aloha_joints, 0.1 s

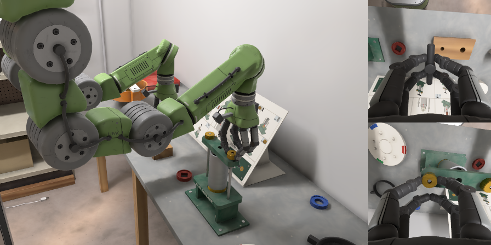R joints -9 1 64 49 117 151 31, 542 -122 245, 0 0 -100, -11 99 0, 23, tips 18 -20 146, 18 20 146, -18 6 141, -18 -6 141. L joints 9 -7 51 65 124 143 26, 500 263 171, -1 -1 -100, -1 100 -1, 8, tips 19 13 146, 18 -11 146, -18 -11 146, -18 12 146. Torso joints 809. Base. Camera 23 -776 756, 42 78 -46, 89 -46 2
[0.160, -0.114, 0.895, 1.139, 2.172, 2.493, 0.448, 0.06, 0.019, 0.013, 0.146, 0.018, -0.011, 0.146, -0.018, -0.011, 0.146, -0.018, 0.012, 0.146, -0.165, 0.022, 1.108, 0.858, 2.049, 2.629, 0.536, 0.19, 0.018, -0.020, 0.146, 0.018, 0.020, 0.146, -0.018, 0.006, 0.141, -0.018, -0.006, 0.141, 0.809, 0.000, 0.000, 0.000]

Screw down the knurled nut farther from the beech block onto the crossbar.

[0.161, -0.114, 0.889, 1.143, 2.177, 2.487, 0.452, 0.00, 0.019, -0.003, 0.138, 0.018, 0.012, 0.134, -0.018, 0.012, 0.134, -0.018, -0.012, 0.134, -0.149, 0.009, 1.113, 0.864, 2.046, 2.633, 0.988, 0.07, 0.019, -0.001, 0.139, 0.018, -0.006, 0.135, -0.018, -0.003, 0.137, -0.018, 0.004, 0.137, 0.811, 0.000, 0.000, 0.000]
